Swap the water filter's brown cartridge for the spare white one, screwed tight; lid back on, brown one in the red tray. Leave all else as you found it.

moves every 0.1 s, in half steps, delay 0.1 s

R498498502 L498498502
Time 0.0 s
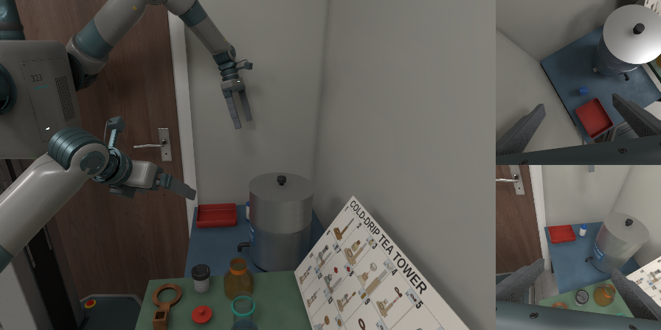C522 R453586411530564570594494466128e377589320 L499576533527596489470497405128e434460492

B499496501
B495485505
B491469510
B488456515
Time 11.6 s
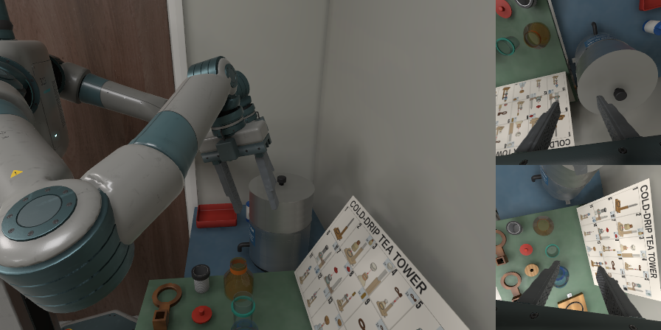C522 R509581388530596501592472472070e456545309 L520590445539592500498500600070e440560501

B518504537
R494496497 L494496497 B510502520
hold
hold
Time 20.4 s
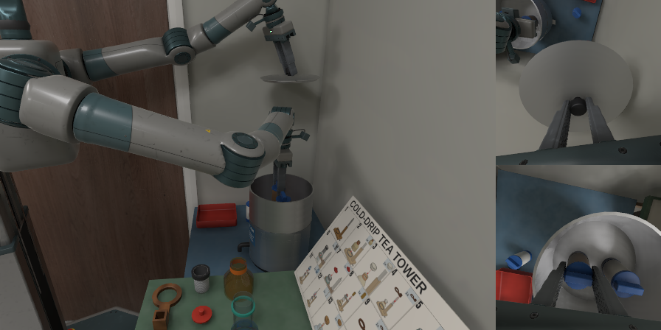C522 R528624476500600499514499401047e495559398 L542528529536592516459500591029e441505526

R498496502502500500490
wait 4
R497496504502456500500
R497496504502412500500
R497496504502372500500
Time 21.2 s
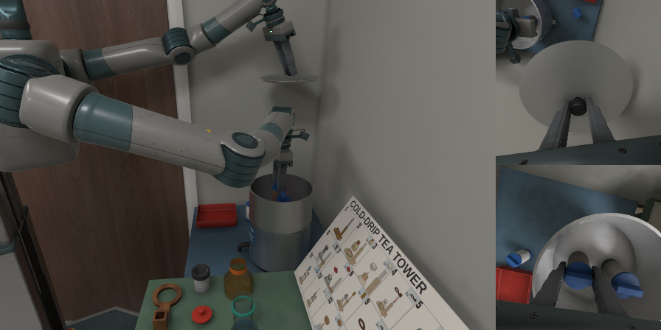C522 R528624476500600499522499403047e495559398 L542528529536592516459500591029e441505526

R497496504502358500500
R497496504502352500500
R497496504502352500500
R497496504502352500500
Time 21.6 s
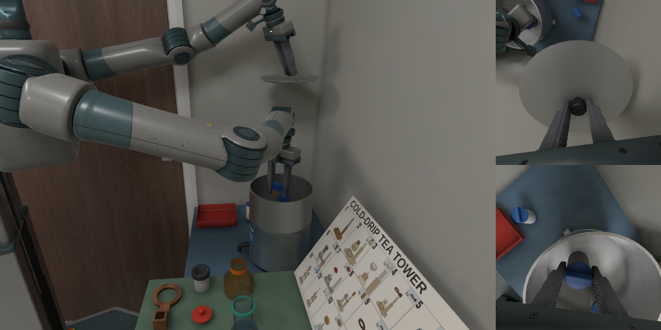C522 R528624476500600499583499444047e496555398 L542528529536592516459500591029e441505526

R497496504502352500500
R495496503502352502500
R495496503500352502500
R495496503500352502500
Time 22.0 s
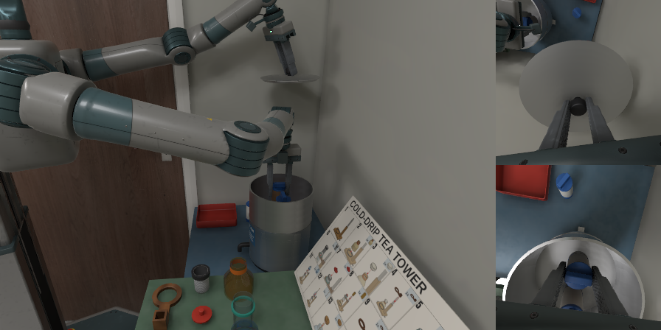C522 R529624476501600500598499521047e497552397 L542529529536592516459500591029e441505526

R495496503500352502500
R495496503500352502500
R495496503500352502500
R495496503500352500500
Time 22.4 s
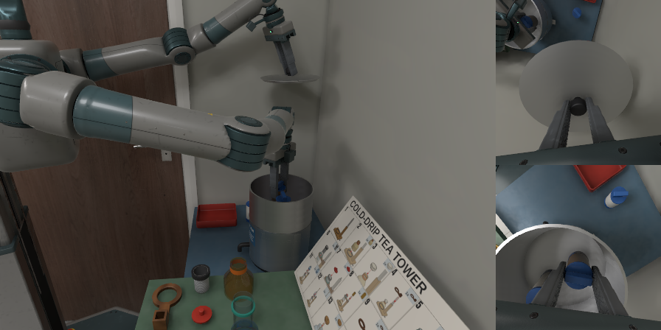C522 R529623476500600500553499585047e498549397 L542529529536592516459500591029e441505527

R495496503498352500500
R496496501498352500500
R496496501498352500500
R496496501498352500500
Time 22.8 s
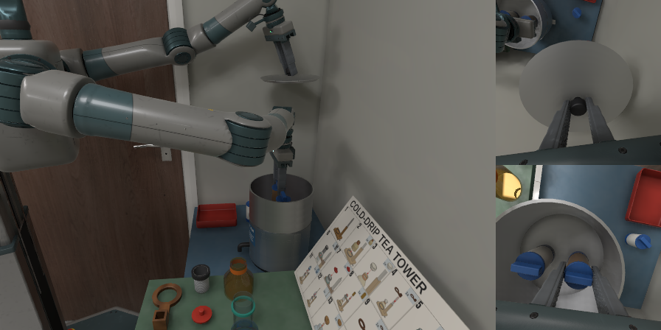C522 R529623476500600501477499597047e498547397 L542529529536592516459500591029e441505527

R496496501500360500512
R496496501500398500500
R496496501498440498500
hold
